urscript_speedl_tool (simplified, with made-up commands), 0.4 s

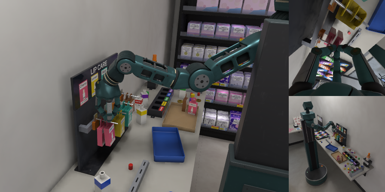R -117 458 800, 1 100 0, 96 -1 -30, 0, tips 0 -9 152, 7 4 152, -7 4 152. Base. Camera 708, 2 41 91, 100 -5 0

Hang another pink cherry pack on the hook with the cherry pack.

speedl(in_tool([-0.001, -0.014, 0.003, 0.00, 0.00, 0.00]), a=5)
rq_move(255)
set_thumb([0.000, 0.000, 0.000])
set_index([0.000, 0.000, 0.000])
set_middle([0.000, 0.000, -0.002])
set_base([0.000, 0.000, 0.000])
